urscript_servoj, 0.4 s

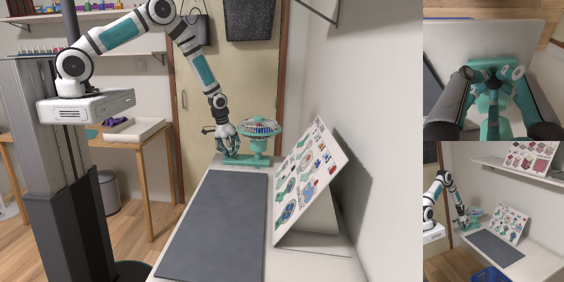R joints -29 54 100 1 13 -4, 565 286 949, 19 11 -98, 82 53 22, 24, tips 0 -19 147, 20 -6 146, 12 17 146, -12 16 147, -18 -6 146. Torso joints 900. Base. Camera 683 -852 1405, -17 93 -33, 99 16 -3
servoj([-0.5121, 0.9474, 1.7391, 0.0115, 0.2299, -0.0665])
rq_move(216)
set_thumb([0.000, -0.019, 0.147])
set_index([0.020, -0.006, 0.146])
set_middle([0.012, 0.017, 0.146])
set_ring([-0.012, 0.016, 0.147])
set_little([-0.018, -0.006, 0.146])
set_torso([0.900])
set_base([0.000, 0.000, 0.0000])

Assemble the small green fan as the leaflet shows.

servoj([-0.5137, 0.9712, 1.7102, -0.0069, 0.2568, -0.0478])
rq_move(240)
set_thumb([0.000, -0.007, 0.141])
set_index([0.004, -0.001, 0.137])
set_middle([0.004, 0.006, 0.138])
set_ring([-0.001, 0.001, 0.137])
set_little([-0.003, -0.001, 0.138])
